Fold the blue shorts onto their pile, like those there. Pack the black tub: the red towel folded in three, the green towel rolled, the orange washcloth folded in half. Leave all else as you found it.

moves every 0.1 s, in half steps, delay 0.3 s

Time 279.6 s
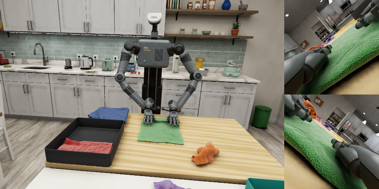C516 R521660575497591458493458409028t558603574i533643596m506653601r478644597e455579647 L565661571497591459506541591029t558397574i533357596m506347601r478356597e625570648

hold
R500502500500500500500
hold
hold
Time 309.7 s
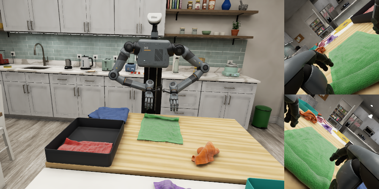C516 R522629602498596470493470405086t516496624i528598625m506597625r483598621e438576660 L567631596498595470506530595086t516504624i528402625m506403625r483403622e644552663

L500500500
R500500500
Lt501500500i500499500
Lt518490502i501492498m500496500r500499499
Lt547463495i502478490m500486498r499491498
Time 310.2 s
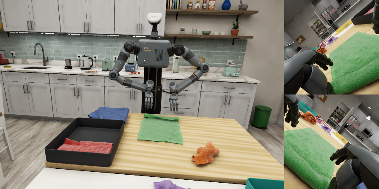C516 R522630603498595469493469405090t516493624i528600625m506599625r483600621e438576661 L567631597497595470506531595090t516507624i528400625m506400625r483400622e644552664

Lt558435478i504468481m500469493r498475492
Lt537418459i503470479m500459484r497467485
Lt497424455m500468483r497469480
Lt479452470m500480485r498485489
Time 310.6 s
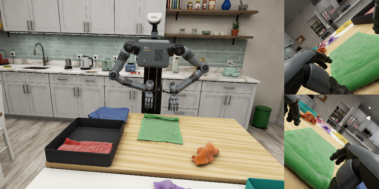C516 R522630603498595469493469405090t516493624i528600625m506599625r483600621e438576661 L567631597498595470506530595076t563474620i531379616m506384623r482389619e644552664

Li501496495m500490490r499491491
Lt491494497i501496495r499495495
Rt501500500 Lt496497499
Rt518511502i501508497m500504500r500501500
